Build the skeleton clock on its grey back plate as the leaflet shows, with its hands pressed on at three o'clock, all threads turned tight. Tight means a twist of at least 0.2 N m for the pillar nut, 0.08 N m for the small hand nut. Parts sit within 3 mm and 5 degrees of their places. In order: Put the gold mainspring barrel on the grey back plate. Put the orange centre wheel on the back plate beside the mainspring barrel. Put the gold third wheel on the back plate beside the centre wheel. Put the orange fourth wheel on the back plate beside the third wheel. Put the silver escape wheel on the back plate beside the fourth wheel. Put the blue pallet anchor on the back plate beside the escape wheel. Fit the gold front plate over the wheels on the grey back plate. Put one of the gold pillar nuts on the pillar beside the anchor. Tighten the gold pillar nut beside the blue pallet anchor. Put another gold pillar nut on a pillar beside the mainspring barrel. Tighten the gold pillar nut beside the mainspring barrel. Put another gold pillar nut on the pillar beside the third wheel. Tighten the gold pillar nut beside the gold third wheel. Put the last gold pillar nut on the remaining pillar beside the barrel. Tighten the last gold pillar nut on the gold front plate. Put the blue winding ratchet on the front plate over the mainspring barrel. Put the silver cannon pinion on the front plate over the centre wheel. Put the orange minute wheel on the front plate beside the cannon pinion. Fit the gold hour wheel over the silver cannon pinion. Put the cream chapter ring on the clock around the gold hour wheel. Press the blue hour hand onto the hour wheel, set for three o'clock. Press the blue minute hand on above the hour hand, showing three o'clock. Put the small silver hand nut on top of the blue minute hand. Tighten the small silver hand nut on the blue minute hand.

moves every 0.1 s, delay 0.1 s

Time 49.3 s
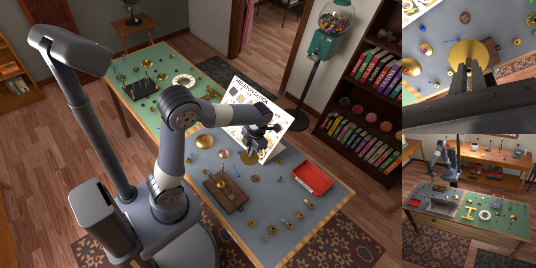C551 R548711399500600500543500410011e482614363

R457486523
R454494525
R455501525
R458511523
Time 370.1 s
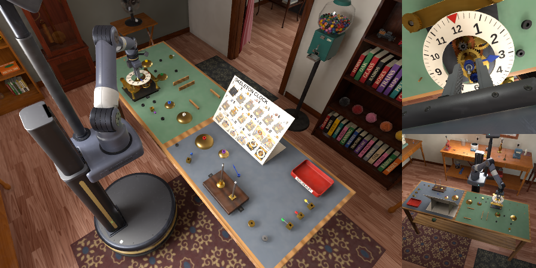C551 R395747578500600500559500419026e393642507

R500483498
R506475492
R516473481500501500500
R526480469500502500500
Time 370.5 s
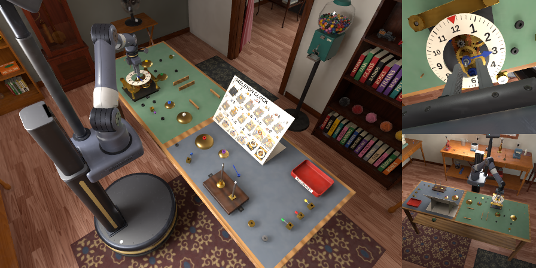C551 R397739576499600500559501419026e394638504

R533493462500502500500
R535503460500502500500
R537506458500502500500
R537506458500502500500
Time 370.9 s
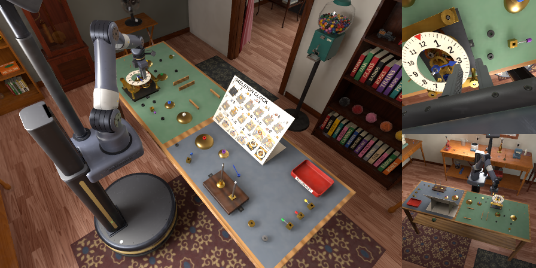C551 R411737560499600501556501417026e399630493

R536506458500502499500
R536507458499502499500
R536507458499502500500
R536507459500502500500
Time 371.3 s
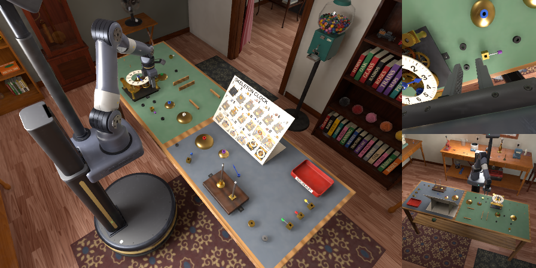C551 R427739543499600500554501416026e405625484

R536507459500502500500
R536507459500502500500
R537507458500502499500
R537506458500502499500
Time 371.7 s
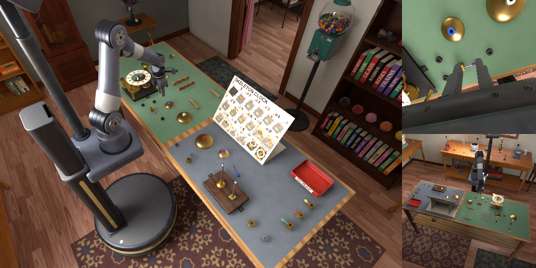C551 R443742525499600501551501414026e412622476

R536506459499502500500
R536507459499502500500
R536507459499502499500
R537507458500502499500
